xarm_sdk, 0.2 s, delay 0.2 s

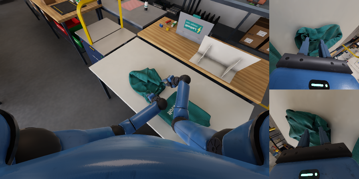R 614 -270 79, 46 35 -82, -58 -58 -57, 35. L 468 -121 76, 58 20 -79, 58 58 57, 35. Base. Head 0 60. Camera 97 0 845, 50 0 -87, 0 -100 0
right.set_servo_cartesian([614.1, -269.7, 79.3, -144.9, -4.0, -47.5])
right.set_gripper_position(313)
left.set_servo_cartesian([467.7, -120.7, 76.1, 144.1, 13.1, 126.0])
left.set_gripper_position(315)
base.move(0.0, 0.0, 0.0)
head.move(0.1, 59.9)

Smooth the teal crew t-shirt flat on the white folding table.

right.set_servo_cartesian([607.6, -273.7, 118.9, -146.0, -4.4, -47.4])
left.set_servo_cartesian([465.2, -120.9, 114.0, 145.6, 13.3, 127.4])
